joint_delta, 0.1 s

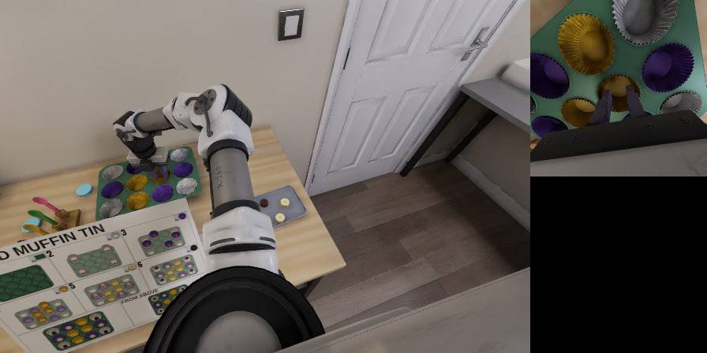R joints 11 100 -122 71 -69 64 -116, 823 201 36, 0 0 -100, -20 -98 0, 26. Torso joints 684. Base. Head -16 52. Camera 242 -21 669, 59 -17 -79, -28 -96 0

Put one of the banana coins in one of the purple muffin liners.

R501503502502501502500500 B500500500
